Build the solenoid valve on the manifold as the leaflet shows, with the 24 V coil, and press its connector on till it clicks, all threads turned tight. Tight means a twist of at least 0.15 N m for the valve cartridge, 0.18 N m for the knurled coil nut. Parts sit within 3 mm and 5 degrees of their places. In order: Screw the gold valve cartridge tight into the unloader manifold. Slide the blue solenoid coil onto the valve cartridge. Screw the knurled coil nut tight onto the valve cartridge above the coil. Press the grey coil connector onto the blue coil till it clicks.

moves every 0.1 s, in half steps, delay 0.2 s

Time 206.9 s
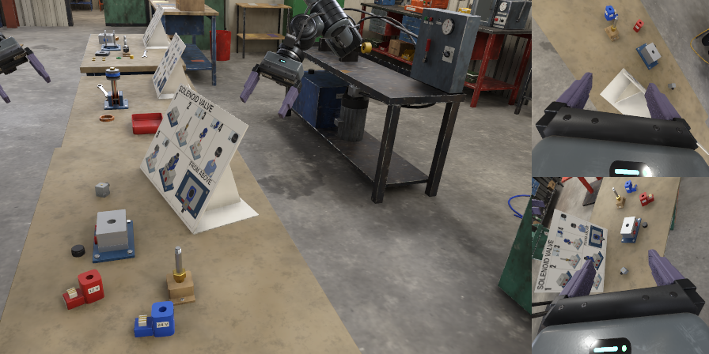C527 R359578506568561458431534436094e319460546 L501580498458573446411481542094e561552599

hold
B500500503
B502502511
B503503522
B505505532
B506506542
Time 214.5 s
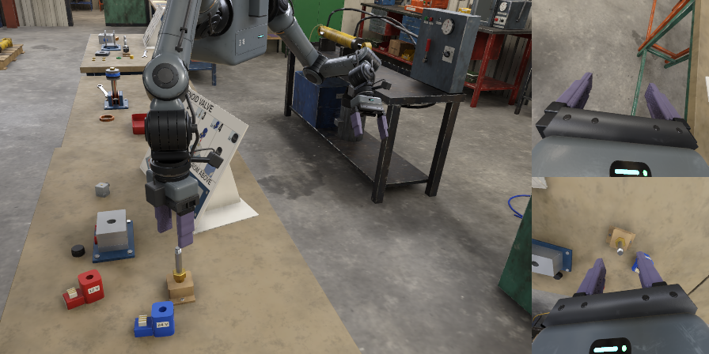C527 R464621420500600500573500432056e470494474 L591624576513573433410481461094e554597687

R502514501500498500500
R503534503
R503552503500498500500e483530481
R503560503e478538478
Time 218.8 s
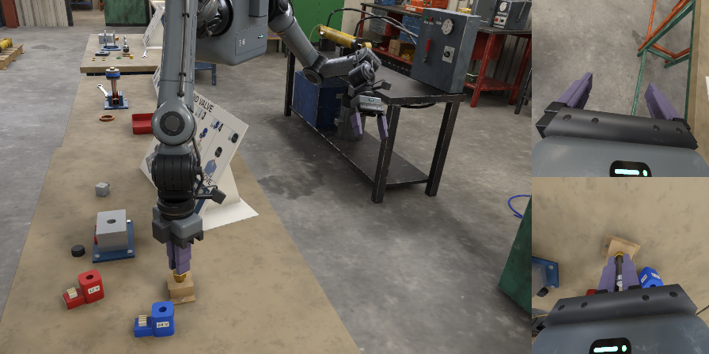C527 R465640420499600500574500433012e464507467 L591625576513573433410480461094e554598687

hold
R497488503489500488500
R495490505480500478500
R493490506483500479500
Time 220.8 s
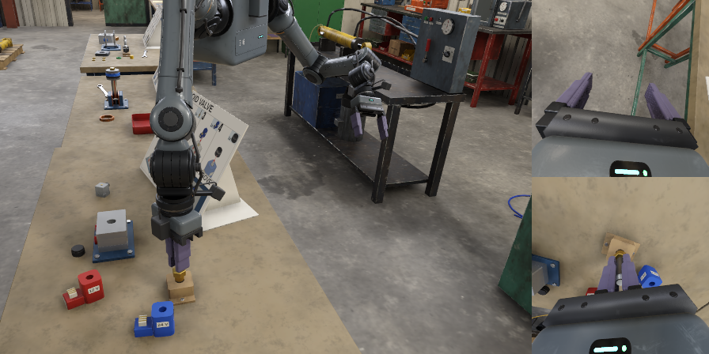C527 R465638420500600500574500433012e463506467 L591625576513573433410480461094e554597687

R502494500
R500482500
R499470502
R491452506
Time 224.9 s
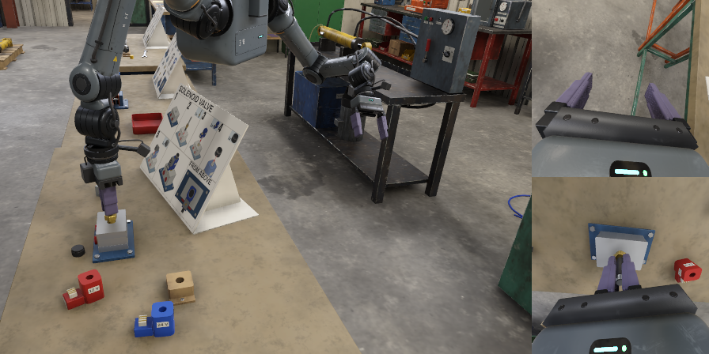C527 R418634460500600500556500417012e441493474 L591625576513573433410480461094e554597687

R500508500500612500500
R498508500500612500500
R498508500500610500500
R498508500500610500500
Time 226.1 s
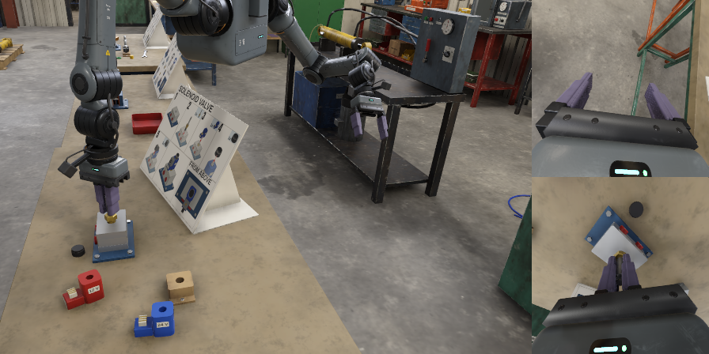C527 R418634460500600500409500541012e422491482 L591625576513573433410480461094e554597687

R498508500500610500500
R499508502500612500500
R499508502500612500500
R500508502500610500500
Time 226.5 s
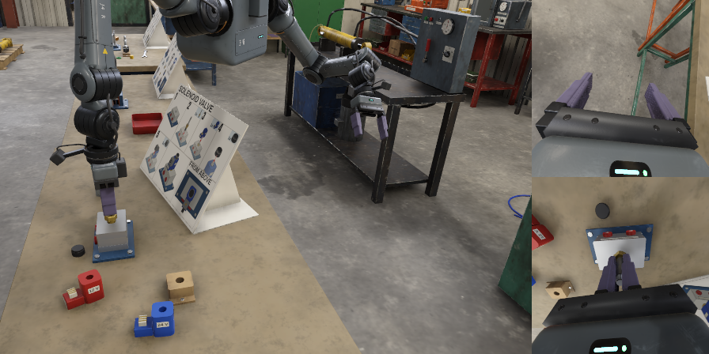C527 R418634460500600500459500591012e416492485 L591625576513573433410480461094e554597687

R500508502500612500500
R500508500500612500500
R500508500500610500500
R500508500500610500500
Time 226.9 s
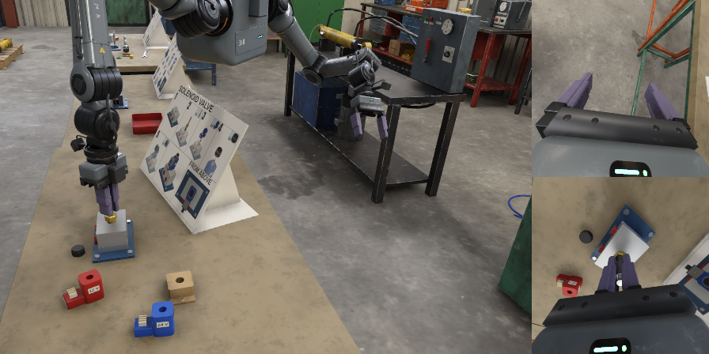C527 R418634460500600500549500587012e410493488 L591625576513573433410480461094e554597687

R500508500500604500500
R500508500500564500500
R500508500500524500500
hold
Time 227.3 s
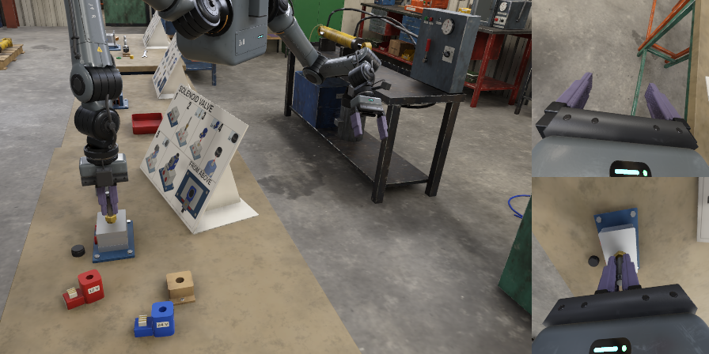C527 R418634460500600500596500529012e405496490 L591625576513573433410480461094e554597687

hold
R500508500500500500523
hold
hold
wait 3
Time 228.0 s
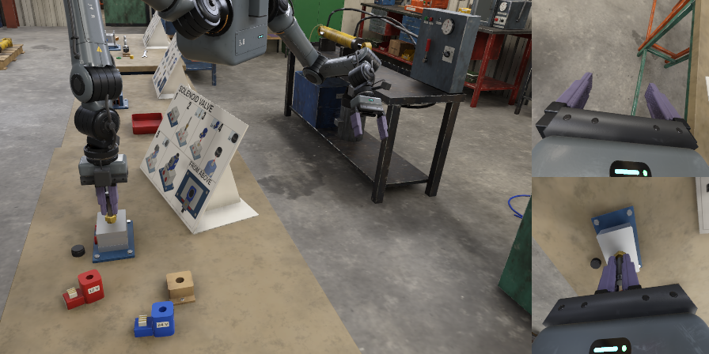C527 R418634460500600500597500525012e404496491 L591625576513573433410480461094e554597687

R500500500500492500500
R498500500500456500500
R500502500500416500500
R500502500500396500500
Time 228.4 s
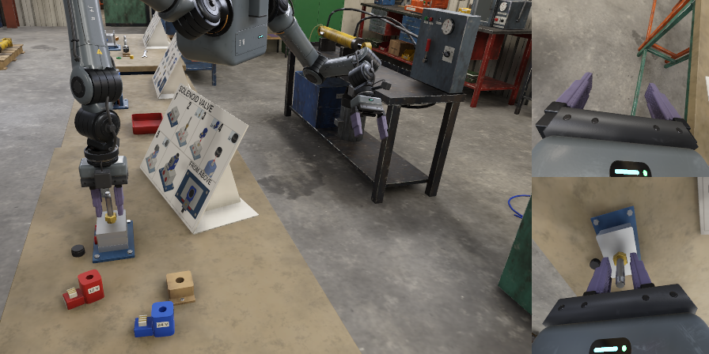C527 R418635460500600500597500526035e405497490 L591624576513573433410480461094e554597687

R500502500500394500500
R500502500500394500500
R500502500500394500500
R500502500500392500500
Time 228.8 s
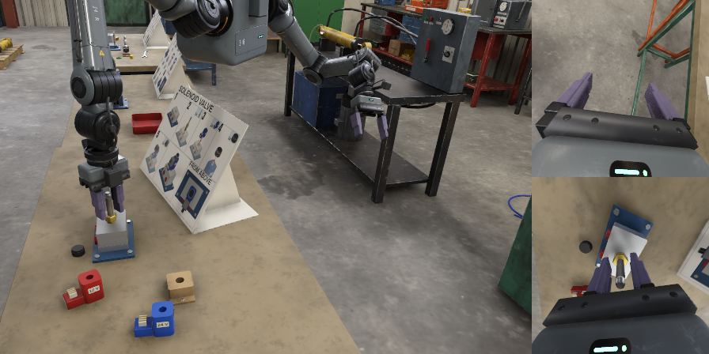C527 R418635460500600500563500578035e410495487 L591624576513573433410481461094e554597687

R500502500500394500500
R500502500500394500500
R500502500500394500500
R500502500500394498500
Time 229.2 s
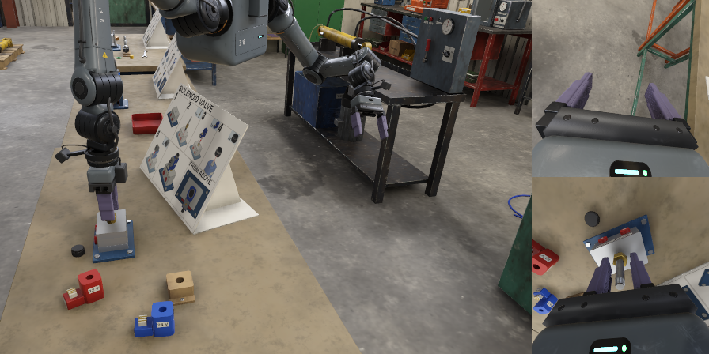C527 R418636460500600500477500597035e415494484 L591625576513573433410481461094e554597687

R500502500500394498500
R500502500500394500500
R500502500500394500500
R500504500500394500500
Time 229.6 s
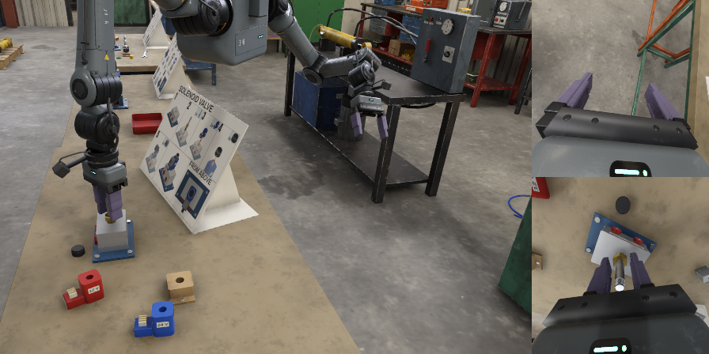C527 R418636460500600500414500551035e421493481 L591625576513573433410481461094e554597687

R500504500500392500500
R500502500500392500500
R500502500500394500500
R500502500500394500500
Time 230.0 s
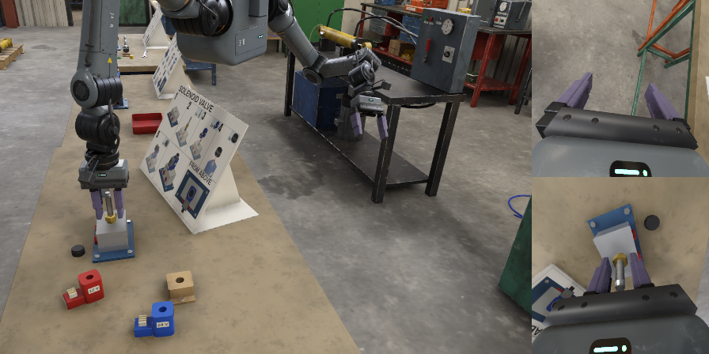C527 R418637460500600500402500482035e427493478 L591625576513573433410481461094e554597687

R500502500500394500500
R500502500500394498500
R500502500500394498500
R500502500500394500500
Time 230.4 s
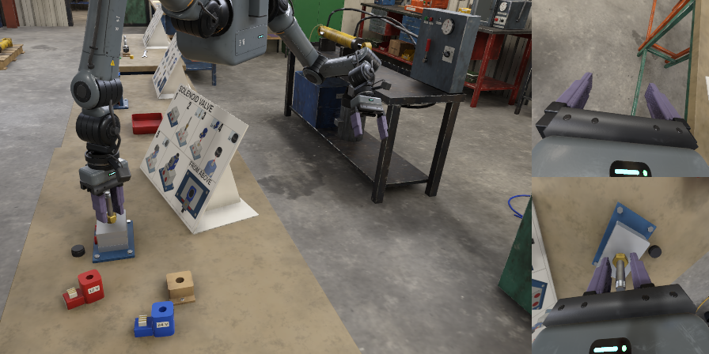C527 R418637460500600500454500411035e433494476 L591625576513573433410481461094e554597687

R500502500500394500500
R500502500500394500500
R500502500500402500500
R500500500500438500500
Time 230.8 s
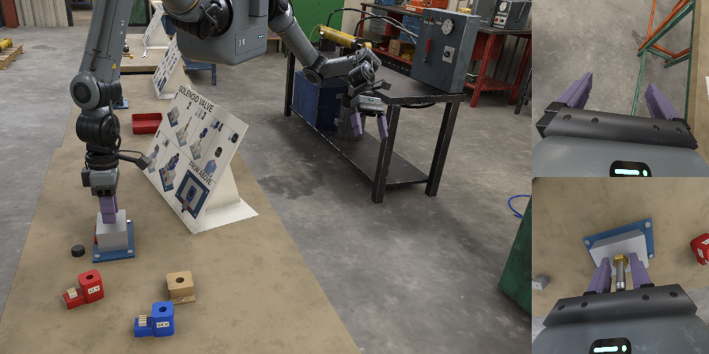C527 R418638460500600500532500405035e438496473 L591625576513573433410481461094e554597687

R500500500
hold
R500500502500500500465
hold
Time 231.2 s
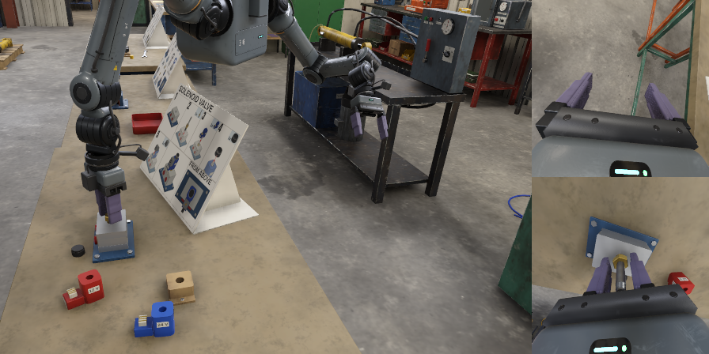C527 R418638460500600500572500431035e441497472 L591625576513573433410481461094e554597687

R500500500
hold
hold
hold
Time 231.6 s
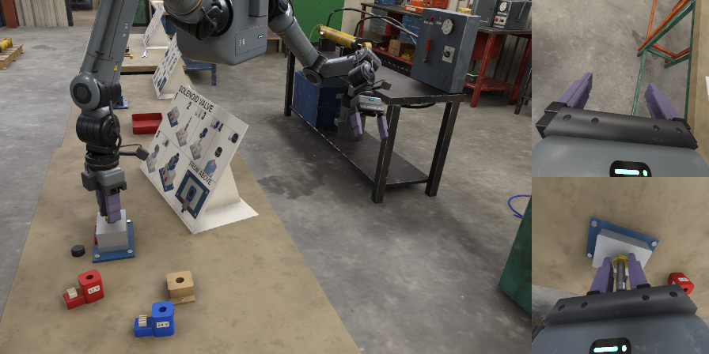C527 R418638460500600500572500431024e441497472 L591625576513573433410480461094e554597687

R498500500500508500500
R498500500500546500500
R498500500500584500500
R498500500500602500500
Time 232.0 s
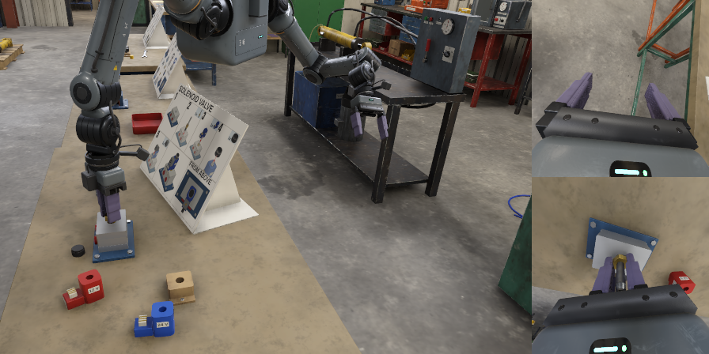C527 R418638460500600500567500426023e441497472 L591624576513573433410481461094e554597687

R498500500500606500500
R498500500500606500500
R498500500500606500500
R499500502500606500500
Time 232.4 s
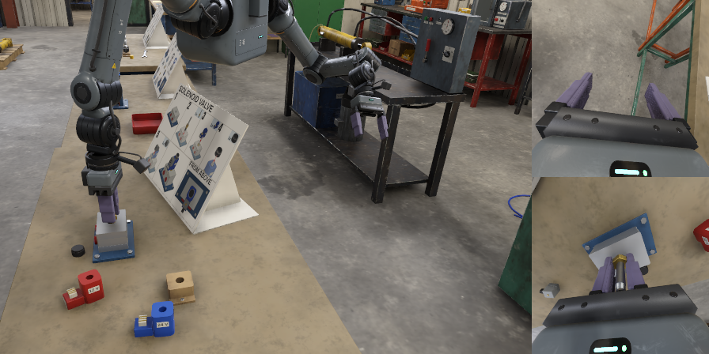C527 R418638460500600500497500400023e436495474 L591624576513573433410480461094e554597687

R499500502500606500500
R499500502500606500500
R499502502500606500500
R499502502500606500500
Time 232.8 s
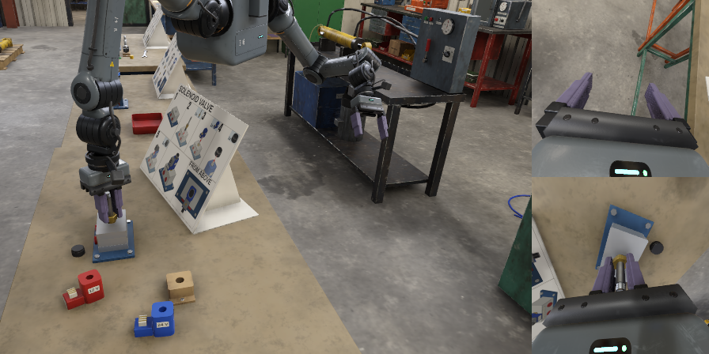C527 R418638460500600500426500433023e430495476 L591624576513573433410480461094e554597687

R499500502500606500500
R499502502500606500500
R499502502500606500500
R499502502500606500500
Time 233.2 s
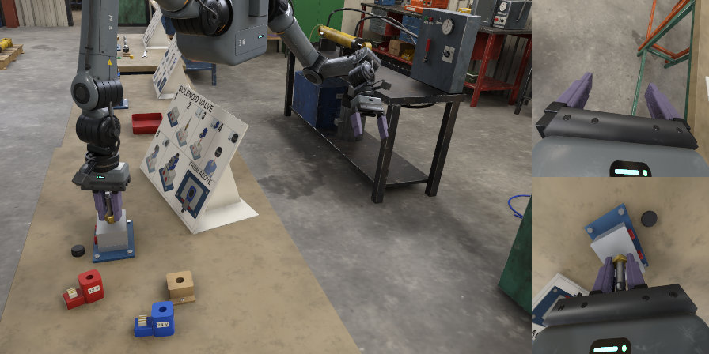C527 R418638460500600500400500507023e425495478 L591625576513573433410480461094e554597687

R500502502500606500500
R500502502500606500500
R500502502500606500500
R500502502500606500500
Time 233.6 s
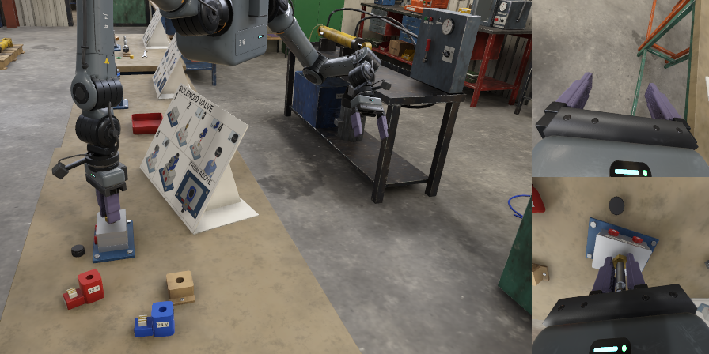C527 R418638460500600500436500577023e419495481 L591625576513573433410480461094e554597687

R500502502500606500500
R500502502500606500500
R500502502500606500500
R500502502500606500500
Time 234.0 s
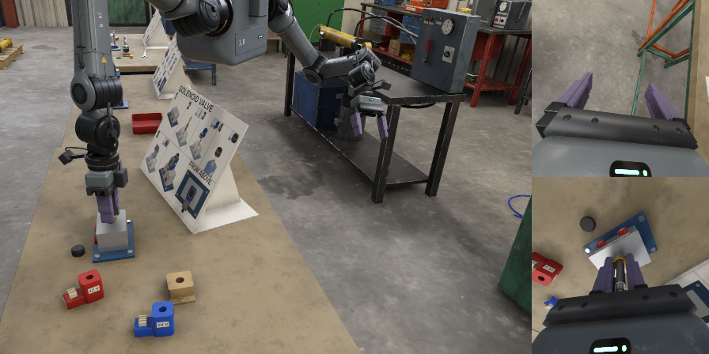C527 R418638460500600500511500599023e414496483 L591625576513573433410480461094e554597687

R500502502500604500500
R500502500500606500500
R500502500500598500500
R500502500500560500500
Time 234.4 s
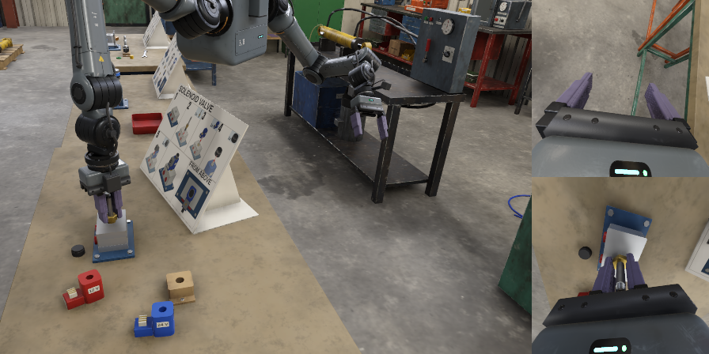C527 R418638460500600500579500561023e409498486 L591625576513573433410480461094e554597687

R500500500500522500500
hold
hold
R500500500500498500512
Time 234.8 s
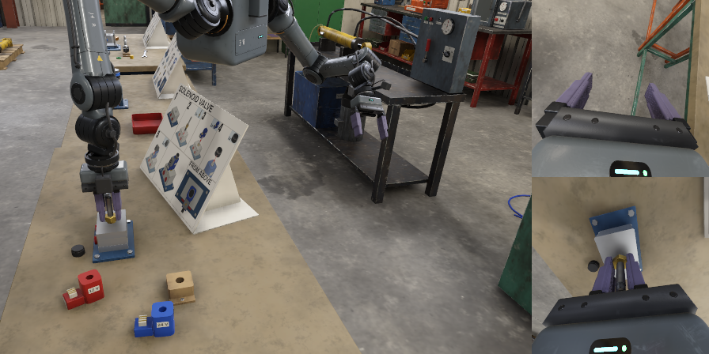C527 R418638460500600500596500527023e406499488 L591625576513573433410480461094e554597687

hold
hold
hold
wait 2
R500500500500494500500
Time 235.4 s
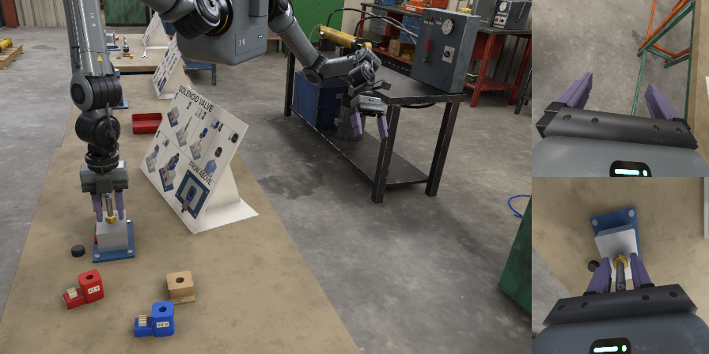C527 R418638460500600500596500528035e406499488 L591625576513573433410481461094e554597687

R500500500500456500500
R500500500500416500500
R500500500500398500500
R500500500500394500500
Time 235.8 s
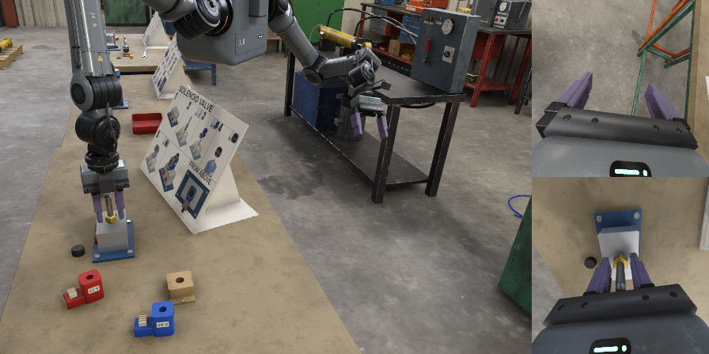C527 R418638460500600500587500549035e407498487 L591625576513573433410481461094e554597687

R500502502500394500500
R500502502500394500500
R500500500500394500500
R500498498500394500500
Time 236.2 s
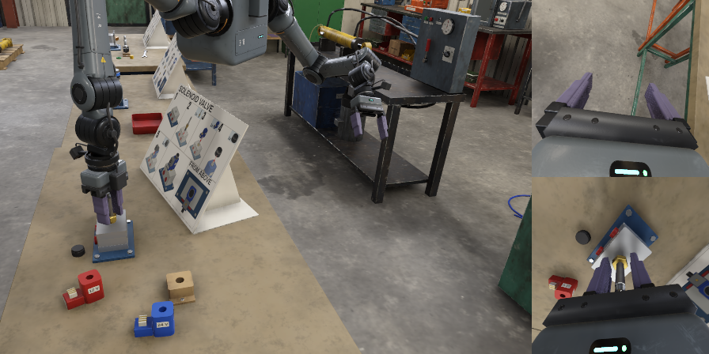C527 R418638460500600500525500597035e412497484 L591625576513573433410481461094e554597687

R500500498500394500500
R500500500498394500500
R500500500500394498500
R500500500500394500500
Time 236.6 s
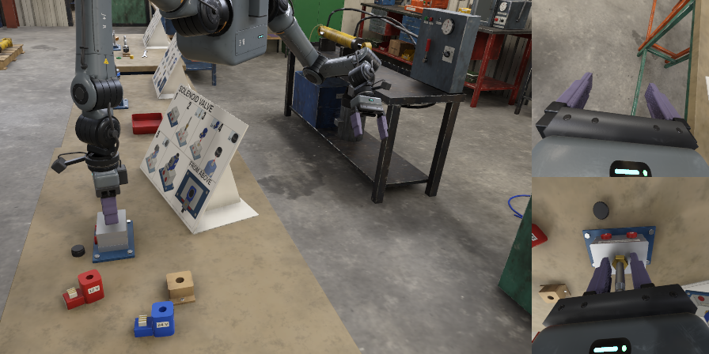C527 R418638460500600500448500585035e418495481 L591625576513573433410481461094e554597687

R500500500500394500500
R500500500500394500500
R500500500500394500500
R500500500500394500500
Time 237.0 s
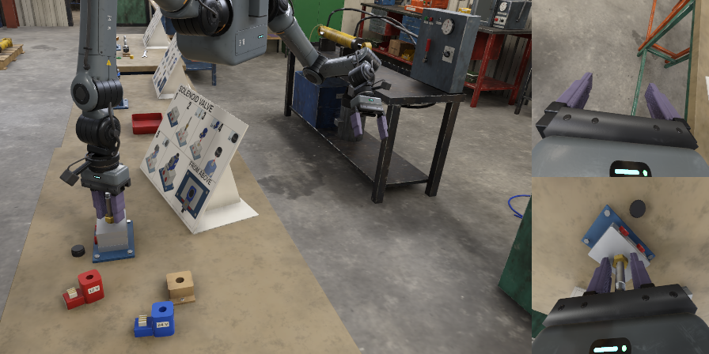C527 R418638460500600500402500521035e423495479 L591625576513573433410481461094e554597687

R500500500500396500500
R500500500500394498500
R500500500500394500500
R500500500500394500500
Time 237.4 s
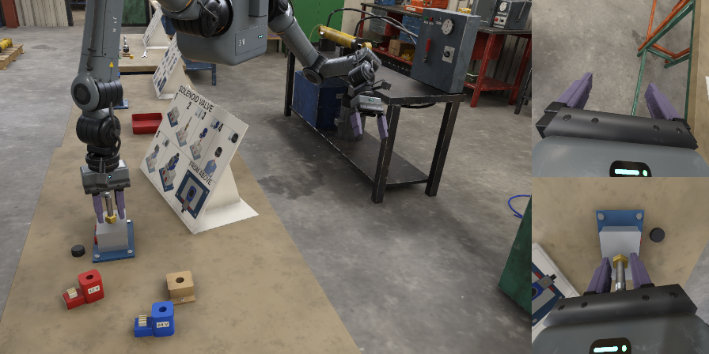C527 R418638460500600500417500444035e429495476 L591625576513573433410481461094e554597687

R500500500500394500500
R500498500500396500500
R500498500500394500500
R500500500500394500500
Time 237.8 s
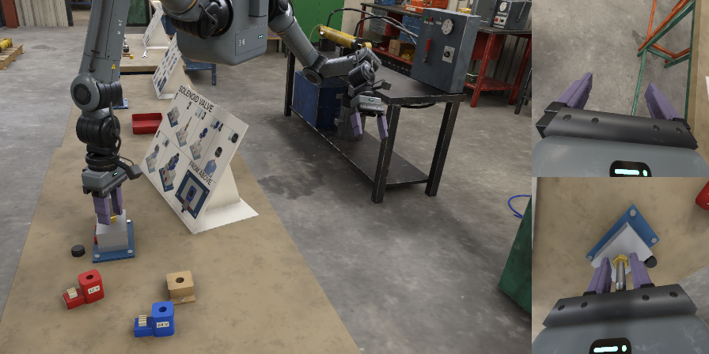C527 R418638460500600500483500401035e434496474 L591625576513573433410481461094e554597687

R500502500500394500500
R500500500500402500500
R500500500500440500500
R500500500500478500500
